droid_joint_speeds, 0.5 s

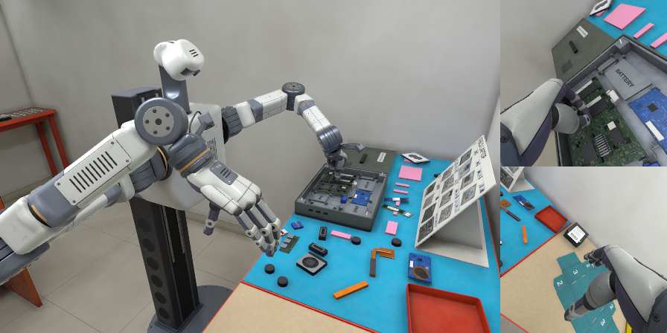R joints 103 78 -66 117 -89 90 -150, 460 -340 304, 0 0 -100, 99 17 0, 96, tips 15 -12 123, 21 106 124, 4 106 125, -13 107 122, -28 104 102. L joints 111 69 -123 119 65 -102 137, 440 426 56, 0 0 -100, -3 -100 0, 0, tips 15 -40 123, 17 -51 124, 7 -43 73, -10 -40 65, -21 -39 59. Torso joints 601. Base. Camera 701 -709 628, -46 79 -41, 87 48 -5

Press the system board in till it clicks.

[0.00, 0.00, 0.00, 0.00, 0.00, 0.00, 0.00, 0.00, 0.000, 0.000, 0.000, 0.000, 0.000, 0.000, 0.000, 0.000, 0.000, 0.000, 0.000, 0.000, 0.000, 0.000, 0.000, -0.04, -0.01, -0.01, -0.01, -0.03, 0.03, 0.02, 1.00, 0.000, 0.000, 0.000, 0.000, 0.000, 0.000, 0.000, 0.000, 0.000, 0.000, 0.000, 0.000, 0.000, 0.000, 0.000, 0.000, 0.000, 0.000, 0.000]
